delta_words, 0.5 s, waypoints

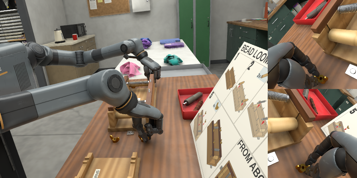R 5 350 535, -1 100 -1, 92 1 40, 0, tips 16 39 123, 24 52 125, 6 44 72, -13 40 64. L 62 349 1039, 0 100 0, -83 0 56, 0, tips 15 -41 123, 24 -53 125, 6 -44 71, -13 -40 63. Camera 370, -4 34 94, 99 10 0

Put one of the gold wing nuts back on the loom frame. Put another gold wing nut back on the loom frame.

R left 1 up 30 away 1 cw 1t503513495i499486494m500500495r500500495 L up 29 away 1 tipaway 0t504488496i499514494m500500495r500500495
